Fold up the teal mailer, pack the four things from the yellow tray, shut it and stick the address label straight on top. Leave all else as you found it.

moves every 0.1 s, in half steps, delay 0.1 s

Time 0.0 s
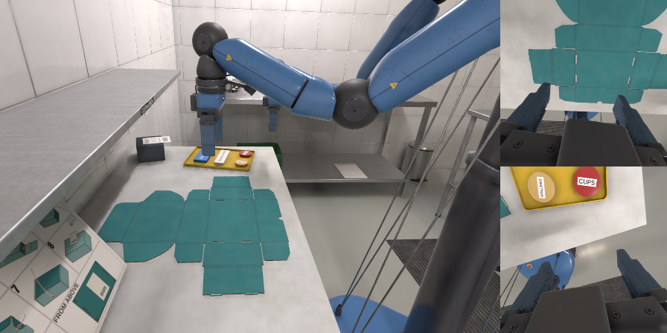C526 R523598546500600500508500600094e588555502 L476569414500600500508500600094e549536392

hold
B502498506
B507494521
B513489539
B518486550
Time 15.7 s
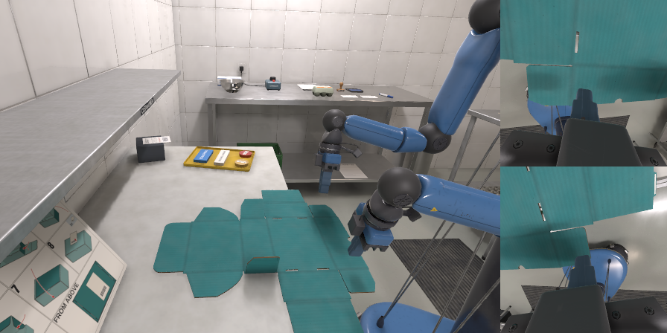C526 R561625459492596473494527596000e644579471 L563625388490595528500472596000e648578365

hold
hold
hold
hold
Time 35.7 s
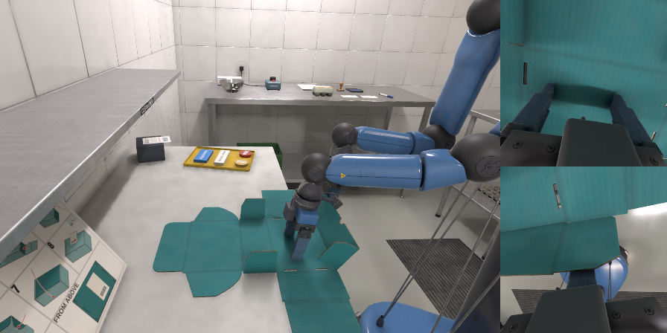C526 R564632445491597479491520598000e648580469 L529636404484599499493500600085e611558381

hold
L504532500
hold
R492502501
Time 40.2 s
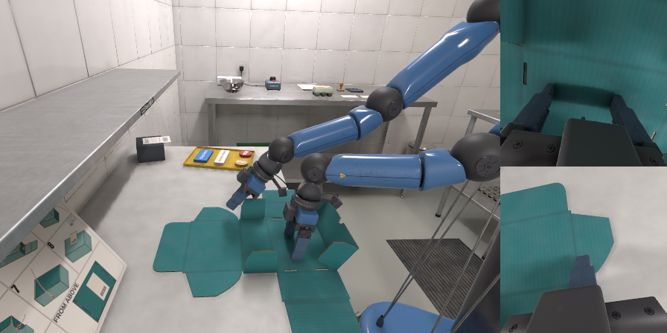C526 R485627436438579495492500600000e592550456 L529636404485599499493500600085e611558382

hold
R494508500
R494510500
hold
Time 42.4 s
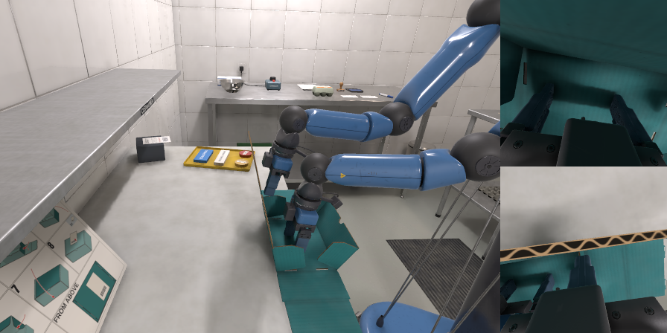C526 R515616437479598498492500600000e604561458 L529636404484599499493500600085e611558382

R526524502
R516522501
R512522501
R508522501500500494500
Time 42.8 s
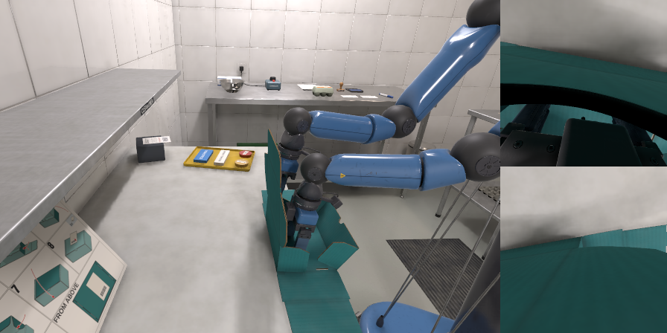C526 R520617437482598498492500600000e606563458 L529636404484599499493500600085e611558382

hold
hold
hold
hold
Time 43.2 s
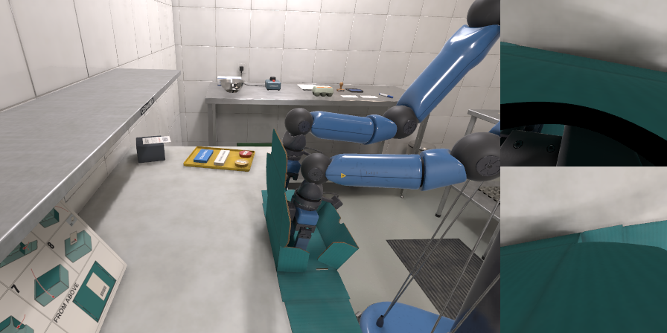C526 R522618437484599498492500600000e607564458 L529636404484599499493500600085e611558382

L508486501500500498460
L514444499500504498500
L510420497498520498500
L517430491496536496500
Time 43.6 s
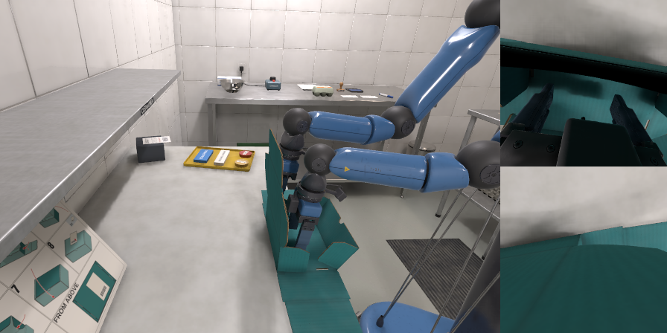C526 R521618437485599498492501600000e607564458 L530630404485599499494500600085e615561381

L519440487494548494500
L521450485492556493500
L519454485492560493500
L519458483492560493500
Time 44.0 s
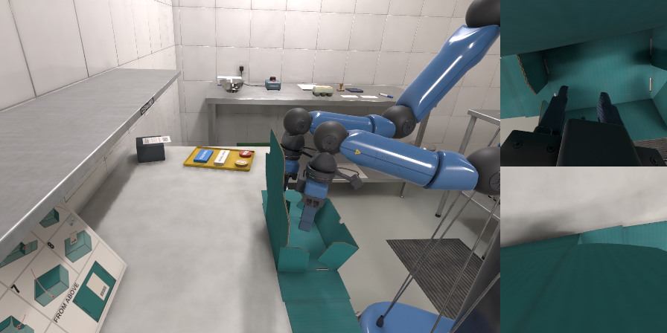C526 R521618438485599498492501600000e607564458 L536614401488599500534505594045e618564379

L519468479494560494500
R498518500 L520478475494560494500
L518490469496560494500
L516500465497560492500
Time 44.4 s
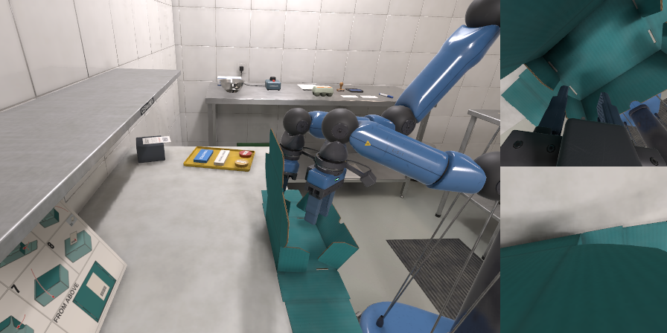C526 R521618438485599498492501600000e607563458 L541607396492600500573506568045e620566377

L515508461497560492500
L515512461498560494500
L515516459498560494500
L515514461496556494500
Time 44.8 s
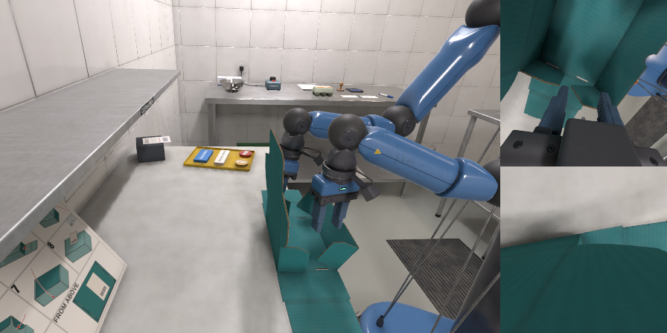C526 R521618438485599498492501600000e607563458 L545609388497600501596502528045e622568373

L508508476498534496500
L501504492500512498500
hold
hold
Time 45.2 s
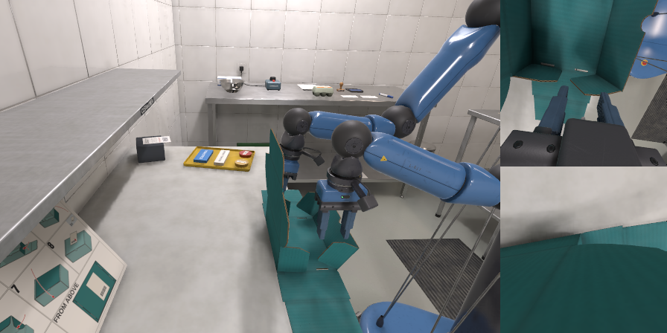C526 R521618438485599498492501600000e607563458 L547610383500600500600500507045e624569371

hold
hold
hold
L498502502
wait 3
L498520500
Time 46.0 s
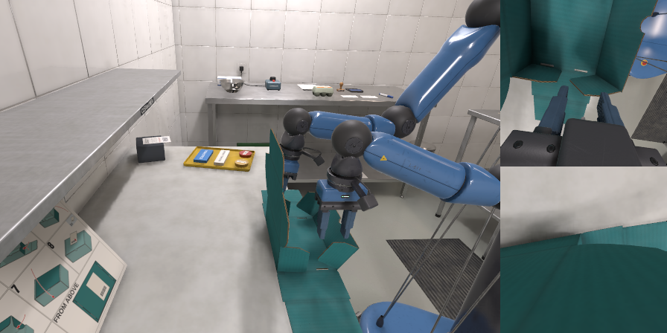C526 R521618438485599498492501600000e607563458 L547610384500600500600500507045e624569371

L496536500500498500500
L474530498
L452518497
L444522496
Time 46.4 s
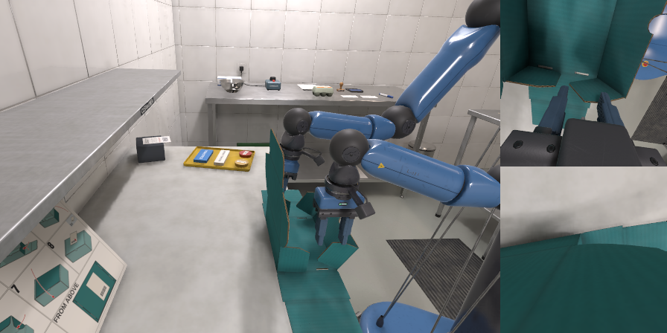C526 R521618438485599498492501600000e607563458 L545614384499600500600501508045e623568371

R498512500 L448530497
R507484509500500504500 L468528498
R519456519499500510500 L490524499
R535462544497498518500 L504522500
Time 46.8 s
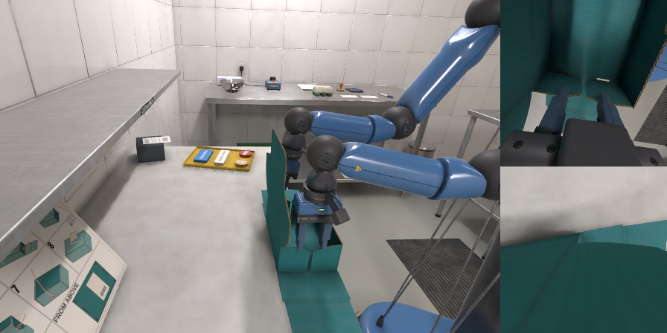C526 R522616438484599498492501600000e609565459 L535618383500600500600500508043e614562371

R550488567494498524500 L506526500
R553506578494498528500 L506530500
R549510579494498528500 L504532500
R547516577494500528500
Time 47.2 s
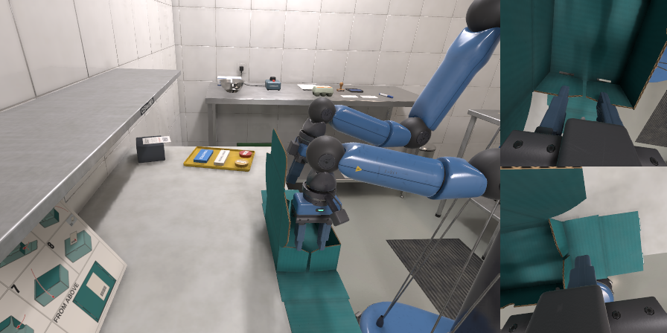C526 R533611451467594494491503600000e628575466 L535618383498600500600502508043e614562371

R545528571494500528500
R540550561496500524500 L506532500
R533570552499500518500
R529578548501500516500
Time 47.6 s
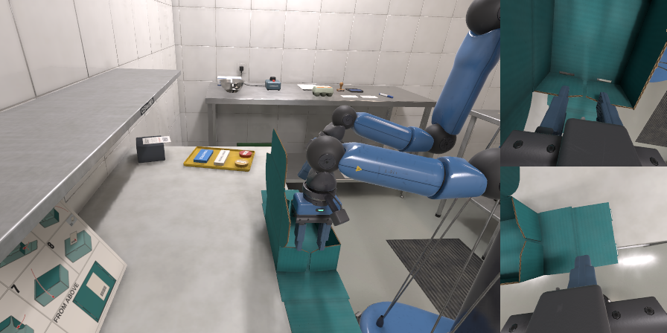C526 R544617467449585490489505599000e652580471 L535618383498600500600502508043e614562371

R529582544501500516500
R523586540499500516500
R510584531499500512500
R473570514500502506500
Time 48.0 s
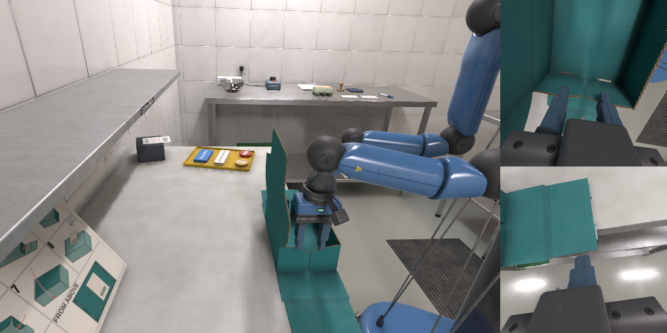C526 R550633476440579489488504599000e664580470 L535618383498600500600502508043e614562371

R442550500
R454526497
R482510499
hold
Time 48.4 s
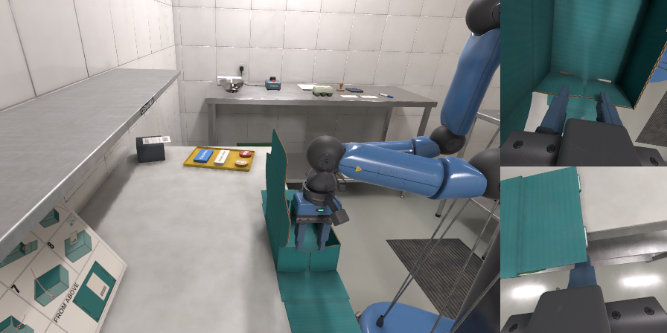C526 R544646479436576489489504599000e657580471 L534618383498600500600502508042e614562371

hold
hold
R496502498
hold
R498500498
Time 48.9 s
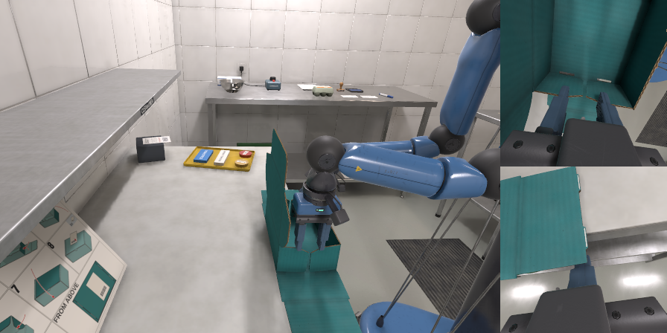C526 R544646479436576490489504599000e657580471 L535618383498600500600502508042e614562371

hold
hold
R494504500
R494500500500498500500
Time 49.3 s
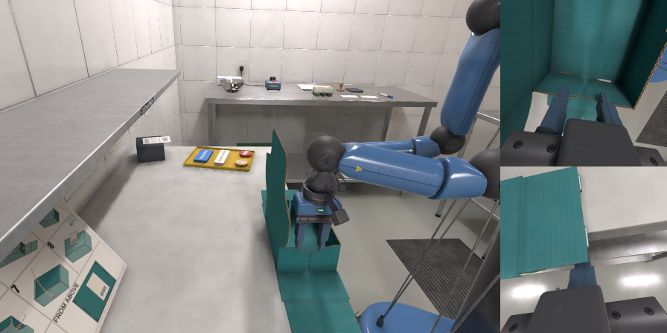C526 R544646478436576490489504599000e657580471 L535618383498600500600502508042e614562371

R496476500494494500500
R496452500488490499500
R496442502486488497500
R494436500484486497500
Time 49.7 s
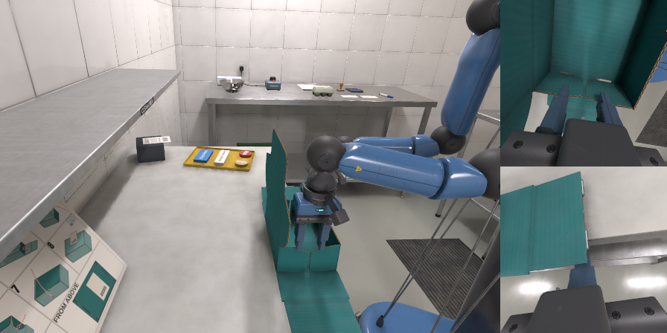C526 R544638479437576482484510598000e657580471 L535618383498600500600502508042e614562371

R493422484478482499500
R492408465472476498500
R493410451470474494500
R496424444473476490500
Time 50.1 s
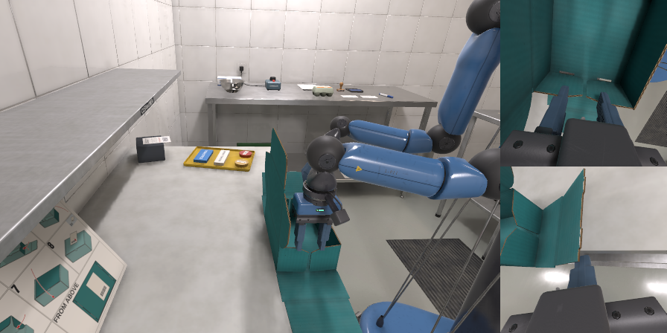C526 R544620474443571459469527591000e654580472 L535618383498600499600502508044e614562371

R496440438479484491500
R494458443486490493500
R492504495488492493500
R491550551488492493500
